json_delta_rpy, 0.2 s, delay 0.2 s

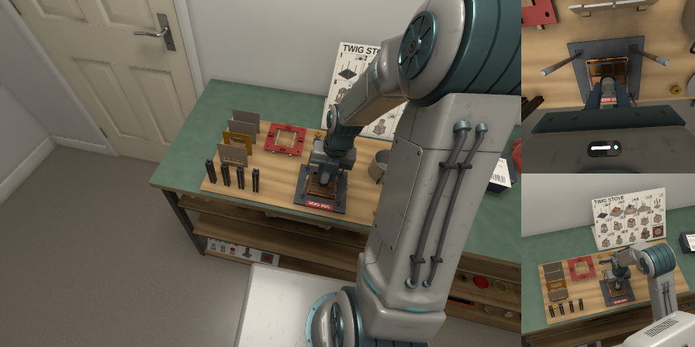R 463 59 84, 0 0 -100, -4 -100 0, 24. Camera -5 164 709, 57 11 -81, 19 -98 0

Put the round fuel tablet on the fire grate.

{"arm": {"position": {"x": 0.1, "y": 0.1, "z": -2.6}, "grip": 0.16}}
